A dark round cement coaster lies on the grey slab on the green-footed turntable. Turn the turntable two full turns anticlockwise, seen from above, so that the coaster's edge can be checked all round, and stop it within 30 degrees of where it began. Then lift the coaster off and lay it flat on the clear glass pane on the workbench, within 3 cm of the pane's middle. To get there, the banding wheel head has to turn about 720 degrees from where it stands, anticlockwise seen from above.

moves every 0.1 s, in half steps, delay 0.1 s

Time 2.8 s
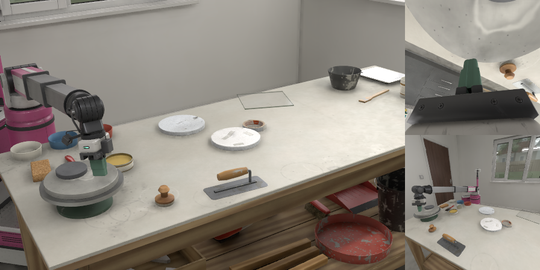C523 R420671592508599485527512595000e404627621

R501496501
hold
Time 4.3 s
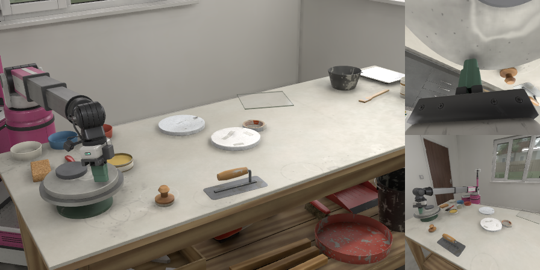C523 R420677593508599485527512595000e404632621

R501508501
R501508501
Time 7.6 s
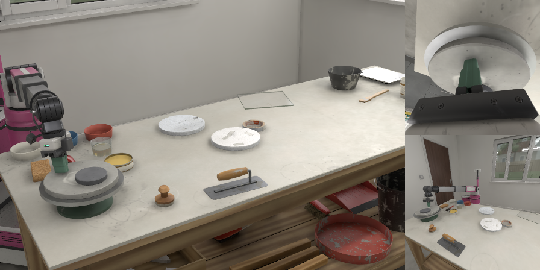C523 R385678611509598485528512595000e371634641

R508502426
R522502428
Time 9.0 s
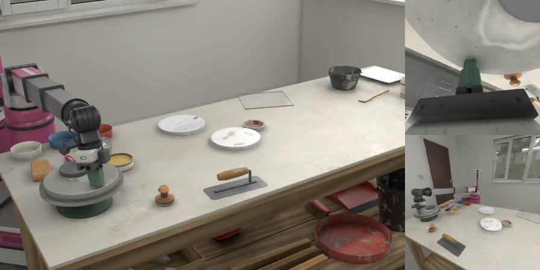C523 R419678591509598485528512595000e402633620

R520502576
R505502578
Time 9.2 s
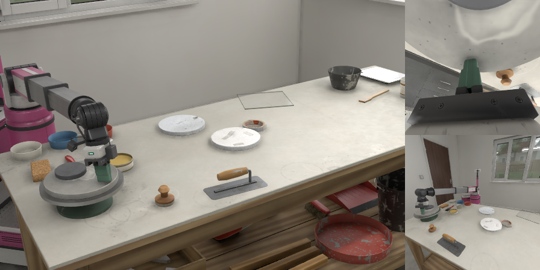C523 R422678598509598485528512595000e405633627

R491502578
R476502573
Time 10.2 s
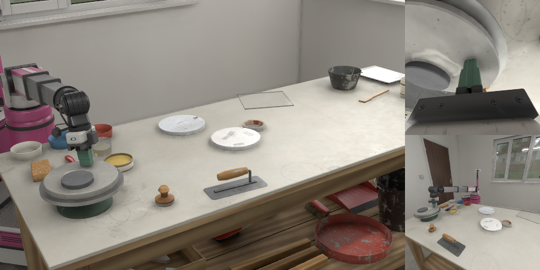C523 R401678623509598485528512595000e385634652

R435502462
R445502450
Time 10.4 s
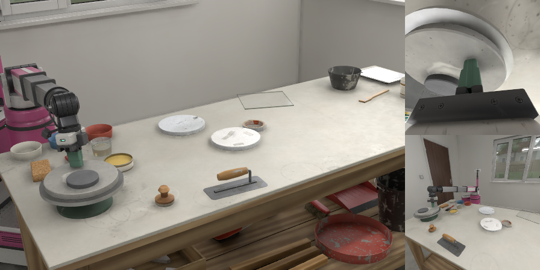C523 R394678621509598485528512595000e378634650

R456502441
R470502432
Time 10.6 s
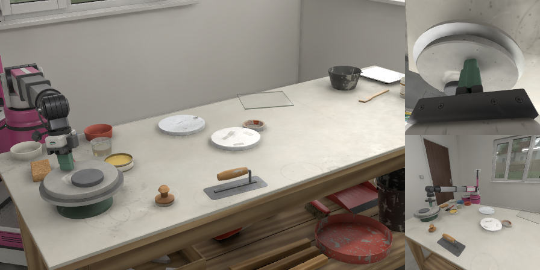C523 R388678616509598485528512595000e373634645

R484502426
R499502424
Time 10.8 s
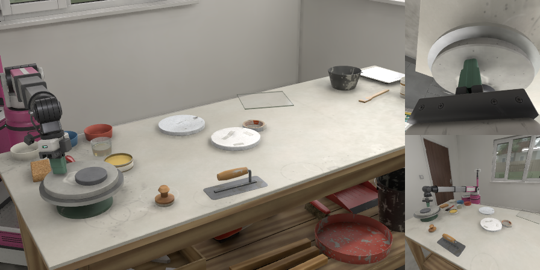C523 R385678609509598485528512595000e370633639

R515502427
R531502431
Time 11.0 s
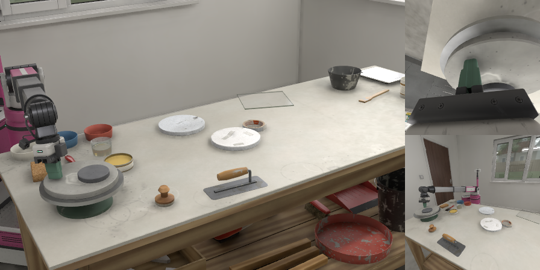C523 R384678601509599485528512595000e370633631

R544502437
R556502448
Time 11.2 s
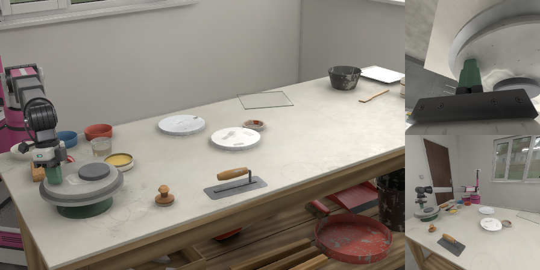C523 R386678594509599485528512595000e373633624

R565502459
R574502473
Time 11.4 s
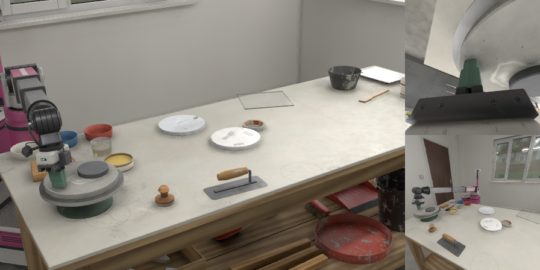C523 R392678588508599485528512595000e377633618

R579502488
R578502503
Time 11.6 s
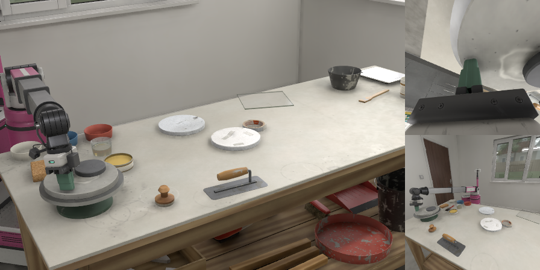C523 R399678585508599485528512595000e384633614

R574502519
R571502532
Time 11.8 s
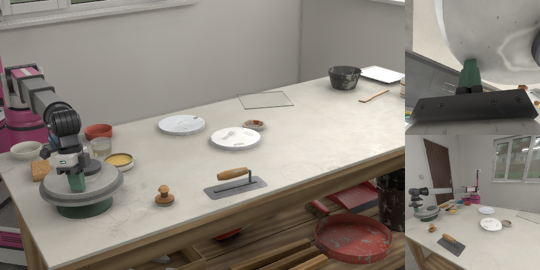C523 R406678584508598485528512595000e391633614

R560502541
R546502542
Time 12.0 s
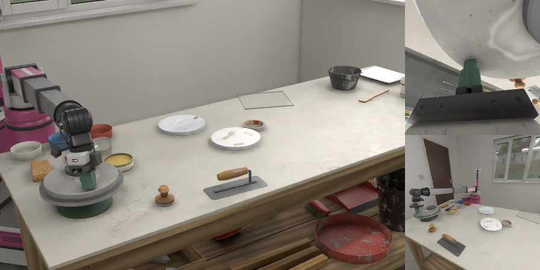C523 R414678587509598485528512595000e398633616

R530502538
R518504530
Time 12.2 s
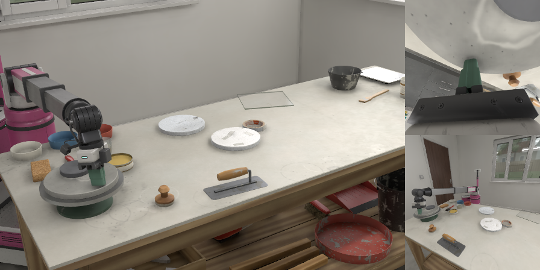C523 R419678591509598485528512595000e403633620

R512502522
R506502514
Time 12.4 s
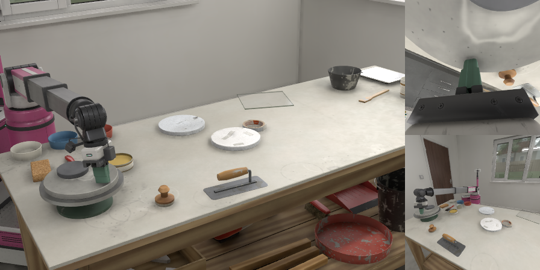C523 R421678595509598485528512595000e404633623

hold
hold
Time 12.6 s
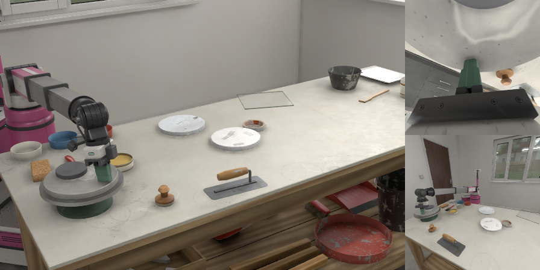C523 R422678596509598485528512595000e405633625

hold
R496490502501500501500
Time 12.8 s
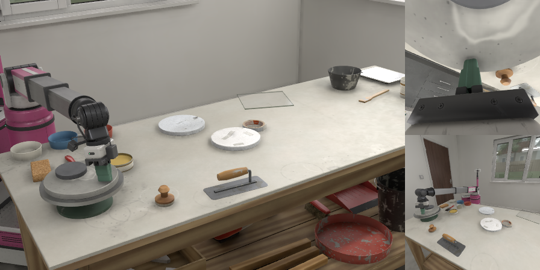C523 R422678596509598485528512595000e405633625

R486476506501500501540
R461462519503500503540
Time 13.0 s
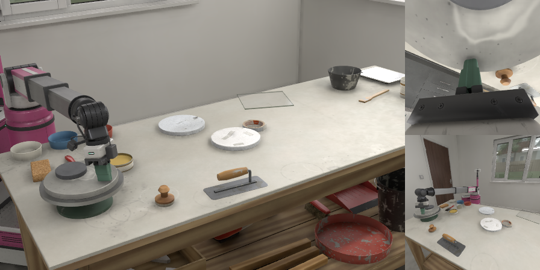C523 R421677596508599486528511595000e405633625

R436458534507500504540
R416464545509500505540
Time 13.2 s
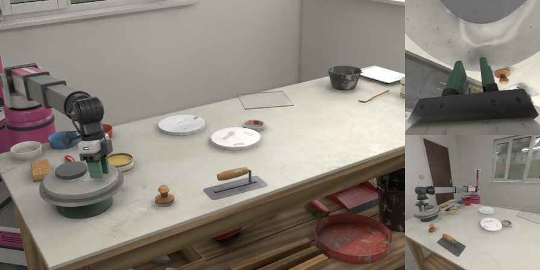C523 R416673599507599487528510596039e402630626

R405476548509500505540
R400490550509500505527
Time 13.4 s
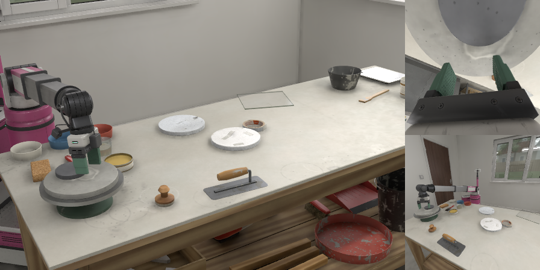C523 R407670603505599491528508596079e395626629

R409498547510498507500
R423502540510498507500
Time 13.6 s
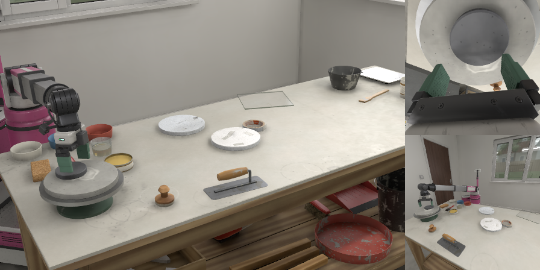C523 R396670608504600494527505596094e386625632

R439506531509500505500
R463510520
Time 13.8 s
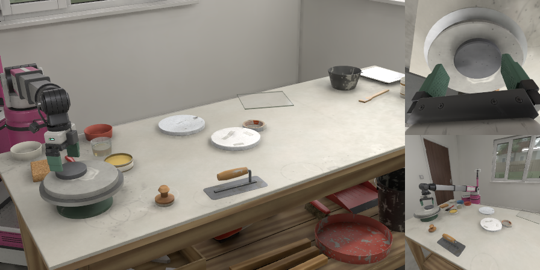C523 R389670612502600498527502596094e379626635

R479510511503500503500
R492504506
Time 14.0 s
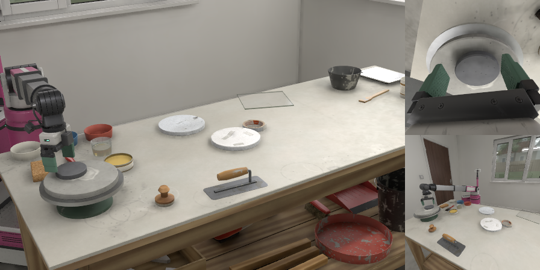C523 R385672614501600499527501596094e375627637

hold
hold
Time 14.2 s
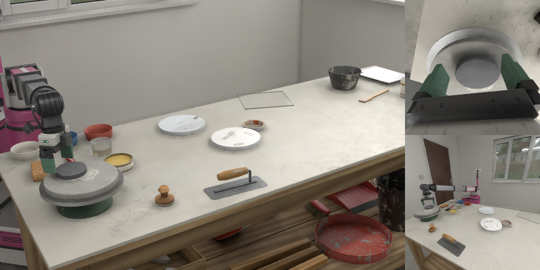C523 R384672614500600500527500596094e374628637

hold
R504500501
R507502504
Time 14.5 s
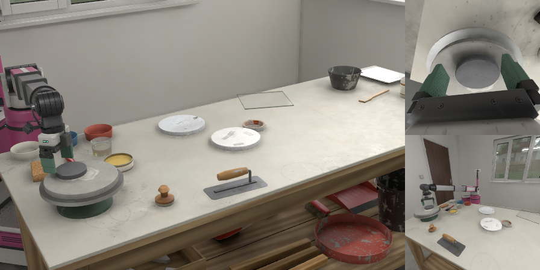C523 R384672614500600500527500596094e374628637

R510502504501500501500
R507504504
